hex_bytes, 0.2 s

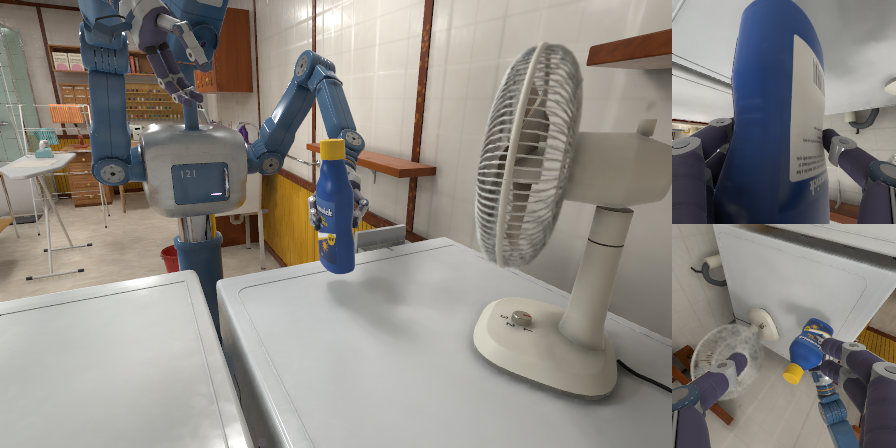R -227 -27 627, 63 76 -15, -50 55 67, 70, tips 0 -44 146, 12 43 147, -12 43 147. L 1 237 722, -12 54 -83, 98 -6 -18, 58, tips 0 42 145, 12 -36 146, -12 -30 146. Camera 518, 1 32 95, 100 -2 0

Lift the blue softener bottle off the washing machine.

80080080080080080071880080080080080080080080080063A73F8CE8D37F98DDA6F800800800800800800800800800
